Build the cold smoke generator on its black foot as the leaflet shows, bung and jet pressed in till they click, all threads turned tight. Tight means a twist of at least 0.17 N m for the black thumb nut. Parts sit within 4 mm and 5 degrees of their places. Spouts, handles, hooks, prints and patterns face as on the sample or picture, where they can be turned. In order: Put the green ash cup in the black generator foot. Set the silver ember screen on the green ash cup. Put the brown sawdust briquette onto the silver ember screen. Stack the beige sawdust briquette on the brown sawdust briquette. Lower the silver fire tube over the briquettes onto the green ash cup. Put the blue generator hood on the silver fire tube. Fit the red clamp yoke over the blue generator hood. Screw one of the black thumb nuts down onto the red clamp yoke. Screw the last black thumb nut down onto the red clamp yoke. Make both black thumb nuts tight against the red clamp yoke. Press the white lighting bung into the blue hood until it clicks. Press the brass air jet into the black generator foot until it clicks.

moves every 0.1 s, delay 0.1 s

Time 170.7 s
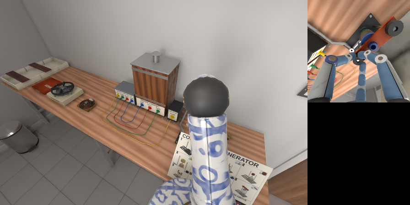C544 R559657365501600502472502404018t500484645i513499644m490519645e528549304

Rt501525485i468504481m517460476
Rt501519490i475500486m520468480
Rt500507497i492499496m507492496
Rt500499500i501499500m500501500
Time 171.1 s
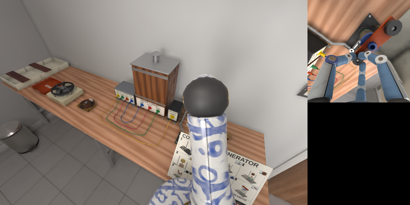C544 R559657365501600502471502404018t500483645i512500644m490519645e528549304

Rt500499500i501500500m499500500
Rt500498499i500501499m497500500
Rt500498499i500501499m497500500
Rt500494500i504505500m493500501
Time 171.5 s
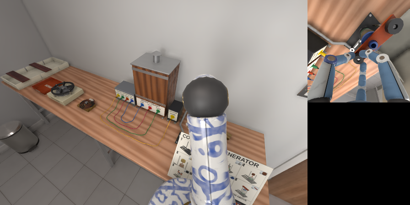C544 R559657365501600502471502404025t500480645i517501645m488521645e528549304

Rt500493501i508509501m490497501
R500500500i508513501m491495501
Ri505510501m494494501
Rt500499501i501505501
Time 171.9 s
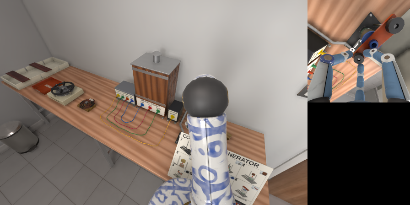C544 R559657366501600502471502404038t500474646i524512646m478516646e528549304

hold
Rm499499500
Ri499500500
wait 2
R500500500500483500500t500501500
R500500500500466500500i499499500m501499500
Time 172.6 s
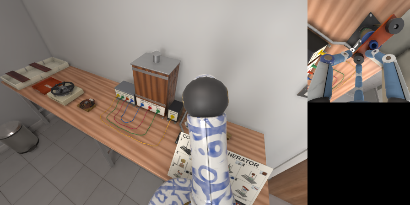C544 R559657366501600502474502403038t500473647i524513646m477514646e528549304

R500500500500460500500
R500500499500460500500
R500499500500460500500
R500499500500463501500
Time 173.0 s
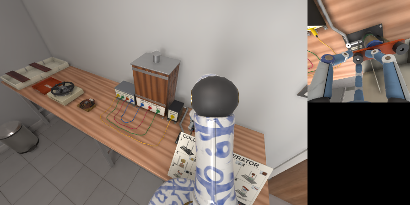C544 R559657365500600502533501405036t500474647i523513646m478513646e532548303

R500500500500476501500
hold
hold
Rt500503500i498499500m502499500
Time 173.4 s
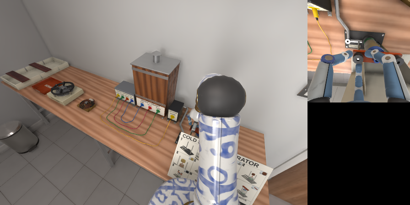C544 R559657366499600501558502419036t500474647i523513646m478513646e535548303

Rt500505500i496498500m504498500
R500499500t500505500i496498500
Rt500505500i496498500m504498500
Rt500506500i496498500m504498500
Rt500500499i496498500m499500500
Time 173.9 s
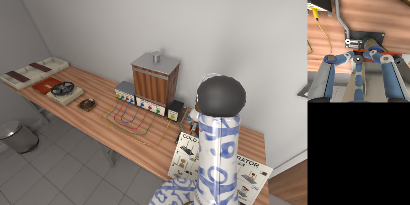C544 R559657366499600501558502419028t500479647i519511646m481511646e535547303

Ri496498500m499500500
Rt500499499i496498500
Rt500502499i499500499m502499499
Rt500511496i490494494m512493494
Rt500515494i485491491m517490491
Rt500517493i482490489m519489490
R500499499500501500500t500518491i479488487m521487488
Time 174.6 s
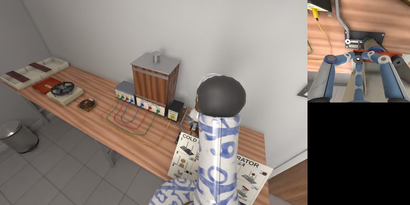C544 R559657366499600501558502418022t500481646i515508646m482511646e535548303

R500499499500507500500t500519490i478487485m522486486
R501499500500514499500
R501499500500518499500m521486487
R500499500500521500500i477490486m521484487
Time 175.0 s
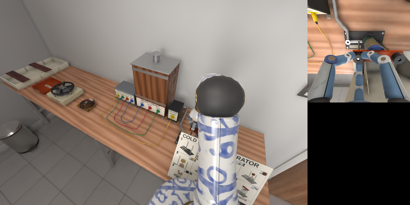C544 R559657366500600501546501411021t500481646i515506645m484512646e534548303

R500499500500522500500
R500499500500522500500m519481487
R500499500500522500500t500521489i473492483m521478483
R500499500500522500500t500523487i470492480m522474480
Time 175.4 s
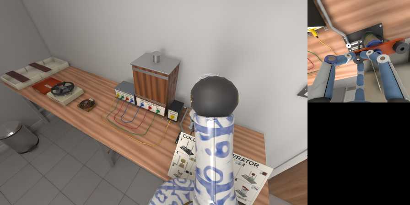C544 R559657366500600502515502401020t500482646i516503645m487515645e531548304

R500499500500522500500t500525485i466493477m523471477
R500499500500522500500i467495478m522469477
R498499500500520499500i469497480m522467477
R497499500500517499500i470500482m521465477
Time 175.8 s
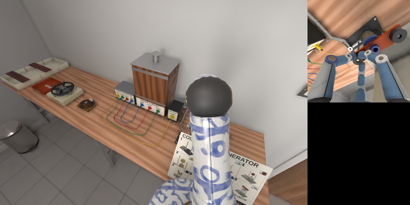C544 R559657365500600502487502401018t500484645i512499643m488518645e529549304

R498498500500510500500i470502482m519463477
R498498501t501524486i469503482m518462477
Ri469504482m517461476
Rt501524486i469505483m517459476
